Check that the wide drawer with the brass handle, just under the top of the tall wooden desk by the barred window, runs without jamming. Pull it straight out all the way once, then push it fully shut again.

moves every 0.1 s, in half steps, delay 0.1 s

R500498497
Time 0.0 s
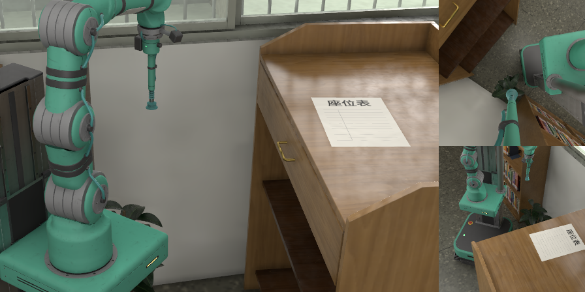C529 R458719694500600500449500414040e425631604

R506500494500500497500
R514502486500498494500
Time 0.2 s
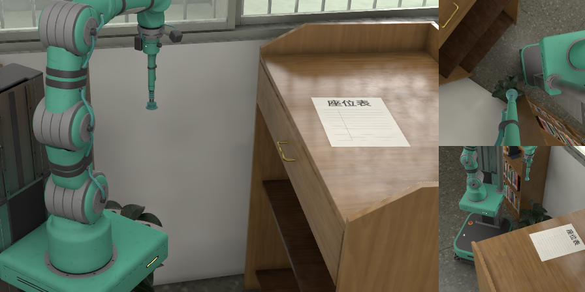C529 R459719693500600500449500414040e425631604

R528504471498496490500
R546506455495496485500
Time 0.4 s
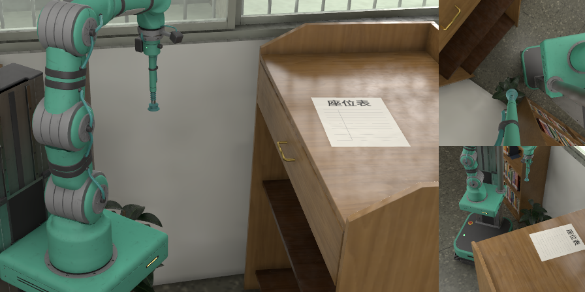C529 R461719692503600500450501414040e424631603

R560510444495494479500
R568510438495492476500
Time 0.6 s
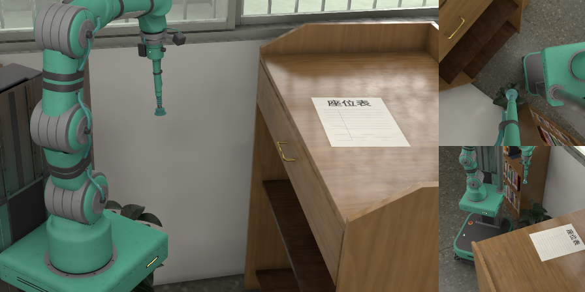C529 R467721686510600498451503413040e423631600

R572510436495490476500
R575510436497488477500
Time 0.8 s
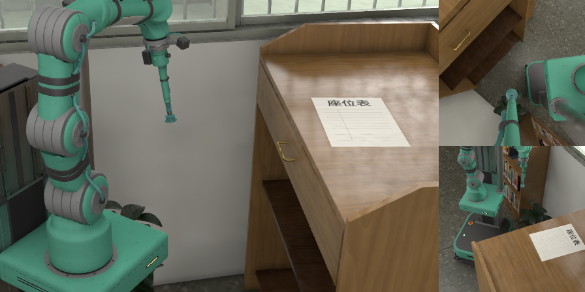C529 R474722679518598497455506411040e421631596

R577512438497488477500
R577512438495488479500
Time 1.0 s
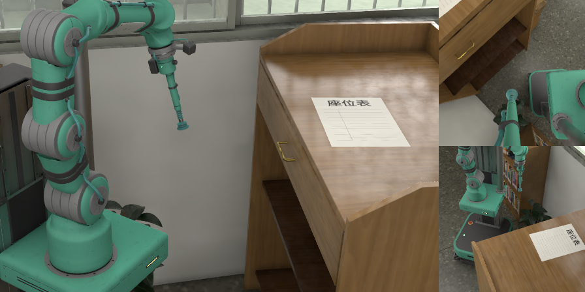C529 R483723672526596497460508409040e419631592

R578514439495486479500
R578516439497484480500
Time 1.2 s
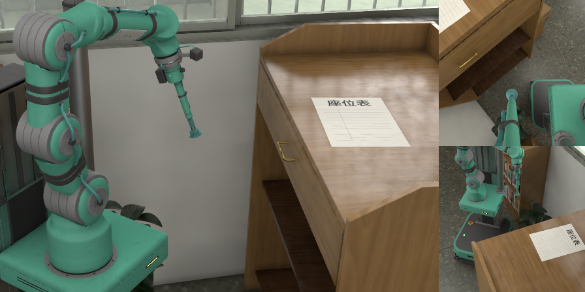C529 R491725665534594497465510407040e416632589

R577516438497482483500
R575516436497482483500
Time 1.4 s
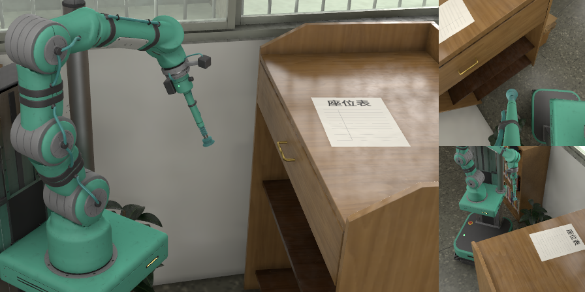C529 R500727659540592499472511405040e413633586

R574516435495484482500
R571516432495484482500
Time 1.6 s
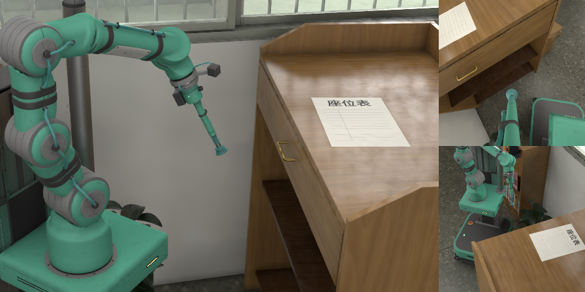C529 R508729651545589501480511403040e409634585

R568512429494484483500
R567508425493484482500
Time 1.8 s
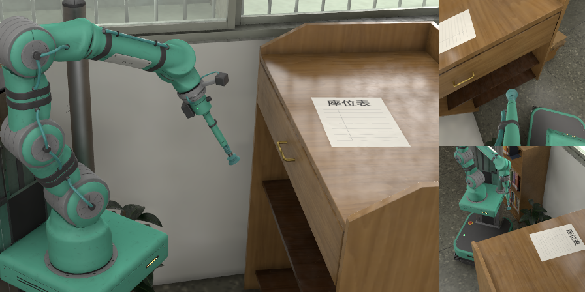C529 R516731644551586502487511401040e406635586

R565506424493486482500
R564504422491488480500
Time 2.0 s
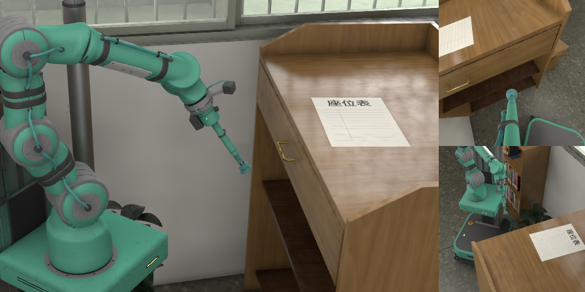C529 R523732635556583504493509401040e403635588

R561502422490490479500
R559500421488490478500
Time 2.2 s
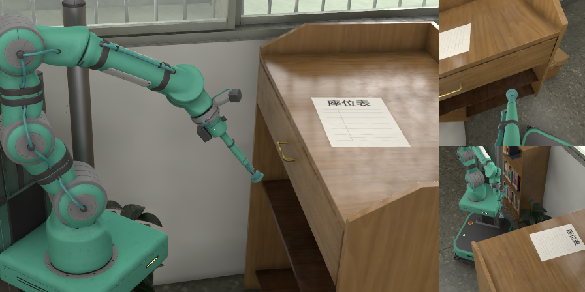C529 R530732627561579504499506400040e401635591

R559502418488492478500
R559506418490494476500
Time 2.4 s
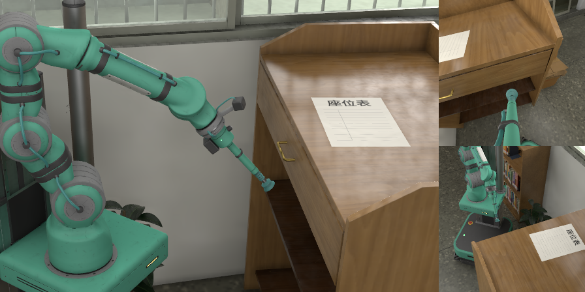C529 R537733618567574503503501400040e400636594

R555508423494496475500
R550510428497496475500
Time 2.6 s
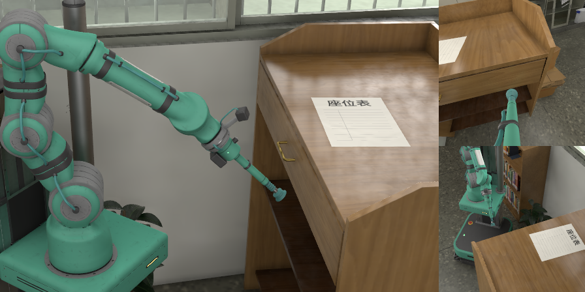C529 R543734610574568503505498400040e403635598

R545510433498496473500e547498518
R540510438502496472500
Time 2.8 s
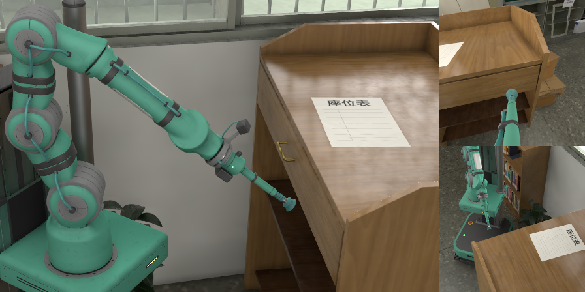C529 R548736603579561503507496400040e408633600

R534508444505494472500
R529506456508494469500
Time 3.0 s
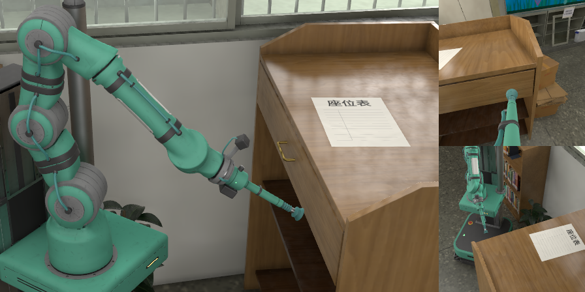C529 R552737597585552506509497400040e414634602

R526506467509496467500
R524500473509496467500
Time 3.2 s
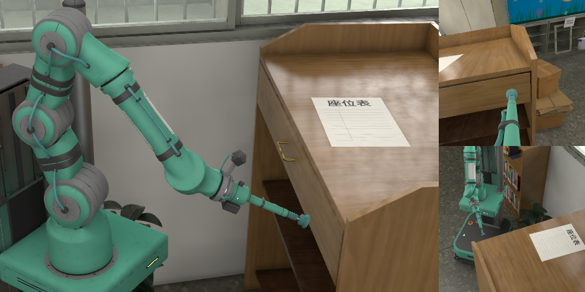C529 R555738592590542510511500401040e422634601

R519500477511494466500
R518502481509496464500
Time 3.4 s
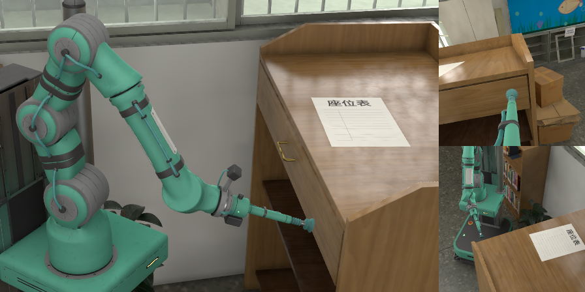C529 R558738589594530513513502401040e430637598

R520504485505498466500
R515506490502498469500
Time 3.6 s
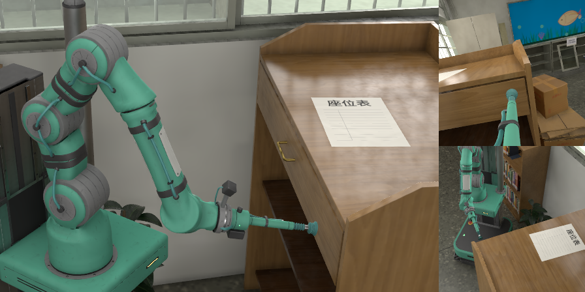C529 R560739587597518515515503401040e440640594

R510508493500500475500
R504506496498500482500
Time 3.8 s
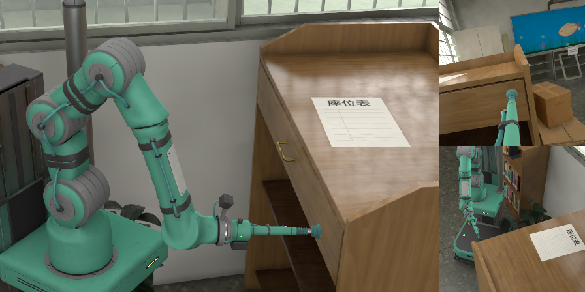C529 R562741586598507516516502401040e449646590

R501504499500500489500
Re452544521
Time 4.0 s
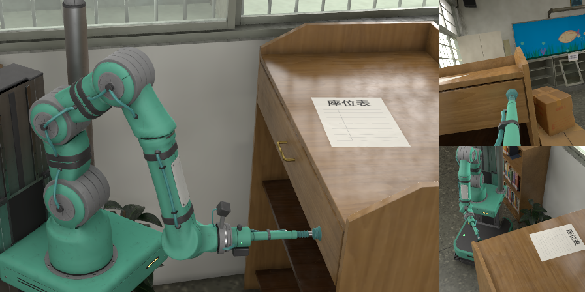C529 R562741586599502516516500401040e454650587

R499500501500500497500
hold
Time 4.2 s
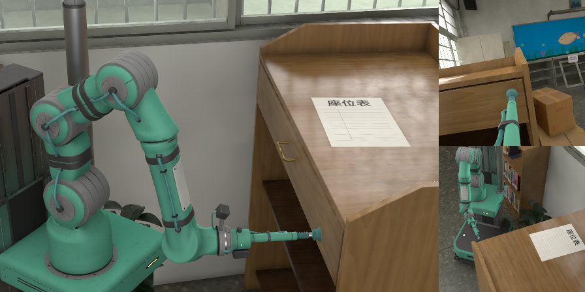C529 R562742586599500516516500401040e456651587

R500498500
hold
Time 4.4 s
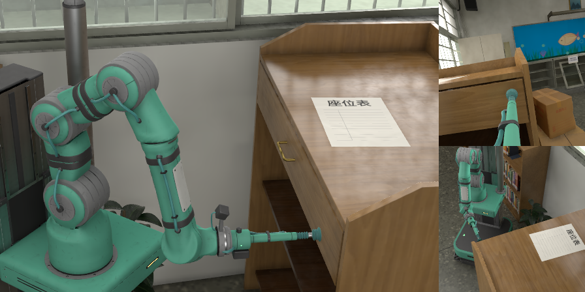C529 R562742586599500516516500401040e456651587

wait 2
R500496500
hold
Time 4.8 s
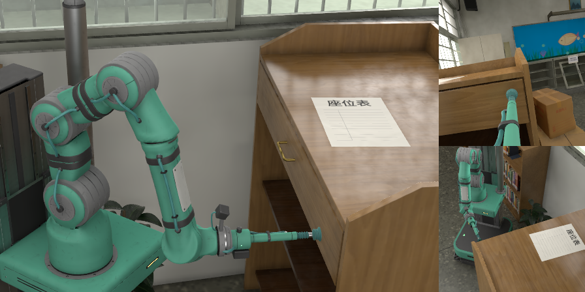C529 R562742586599500516516500401040e456651587

hold
R513498501500500500460
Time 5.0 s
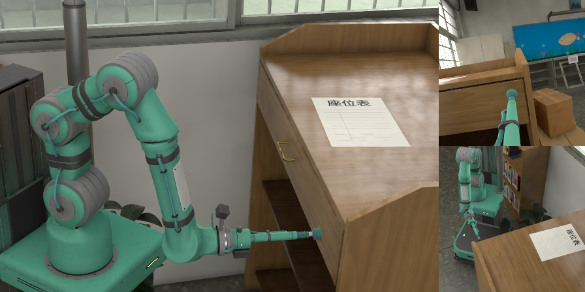C529 R562741586599500516516500401040e456651587

R526498502
R533500504
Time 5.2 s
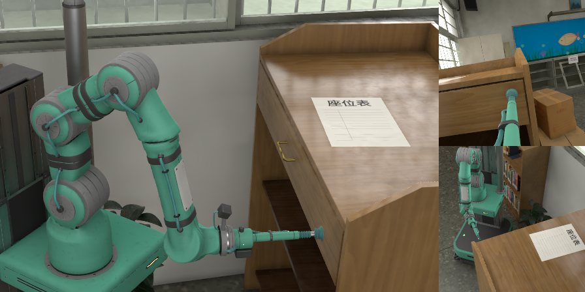C529 R564741586599500516516500401040e456651587

R531500505500502500500
R527498504
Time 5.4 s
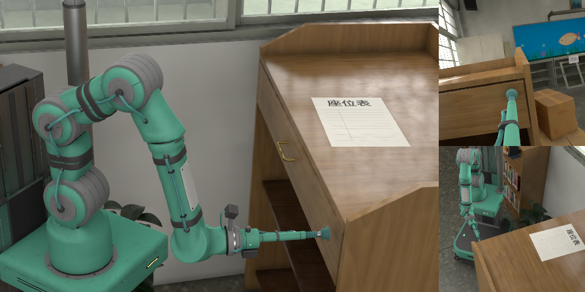C529 R568741587599500516516500401000e458652587

R521498504
R516498501
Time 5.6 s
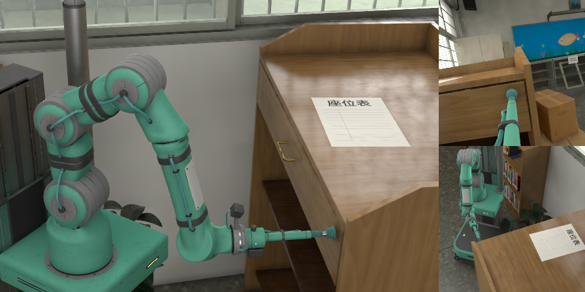C529 R571741587599500515515500401000e460653588

R508500500
hold
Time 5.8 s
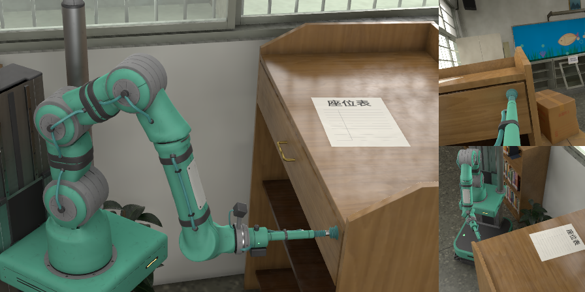C529 R572741587599500515515500401000e461653588

hold
R496500499
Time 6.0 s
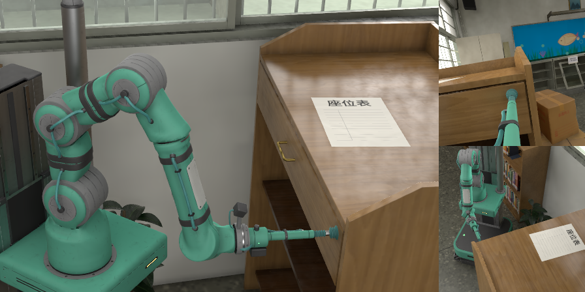C529 R572741587599500515515500401000e461653588

R482500496
R457500492
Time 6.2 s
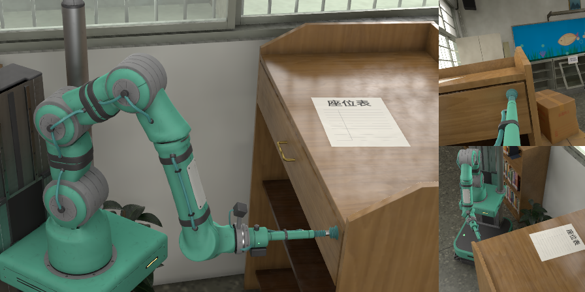C529 R572741587599500515515500401000e461653588

R426500487
R402500483
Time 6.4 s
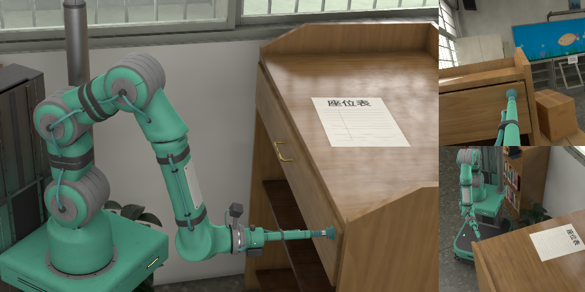C529 R568741587599500515515500401000e459652588

R388500481
R384500480
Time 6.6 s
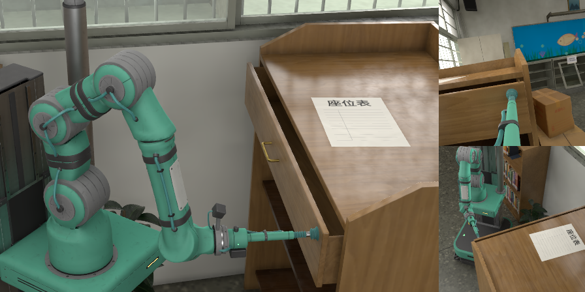C529 R558741585599500515515500401000e454651587

R386500479
R401502482
